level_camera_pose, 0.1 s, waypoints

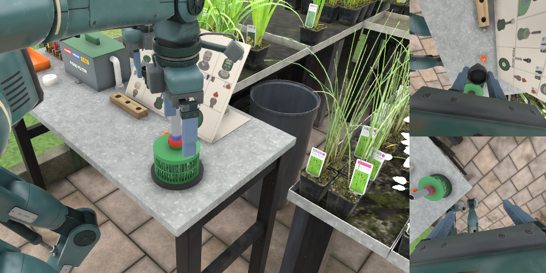R -35 332 486, 0 100 0, 32 0 -95, 110. L -141 414 871, 0 100 0, 91 0 41, 41. Base. Camera 1409, 1 58 81, 100 -2 0
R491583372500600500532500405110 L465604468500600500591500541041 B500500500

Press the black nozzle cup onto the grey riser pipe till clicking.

L475594448500600500591501540030
